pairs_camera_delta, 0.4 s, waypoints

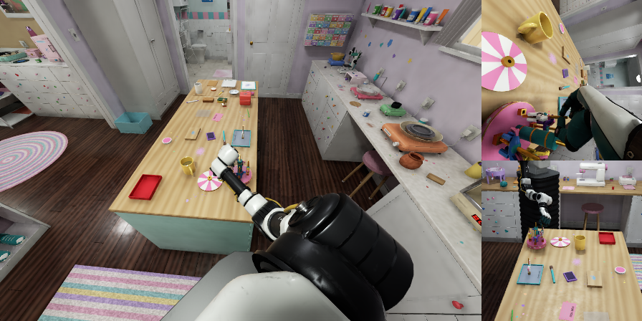R -51 -12 902, 41 28 87, -69 -52 50, 0, tips 17 36 106, 19 53 108, 7 44 66, -10 42 60, -21 40 54. Base. Head -44 47. Camera 803, 0 -69 -73

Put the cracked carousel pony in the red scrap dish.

position x=-37 y=-95 z=-24 rotation rx=+0.2 ry=-18.1 rz=-18.8 grip=+1 thumb thumb_x=+0 thumb_y=+2 thumb_z=-1 index index_x=+1 index_y=-4 index_z=-2 middle middle_x=+0 middle_y=+0 middle_z=+0 ring ring_x=+0 ring_y=+0 ring_z=-1 little little_x=+0 little_y=+0 little_z=+0 | base forward=+0 left=+0 turn_left=+0.0
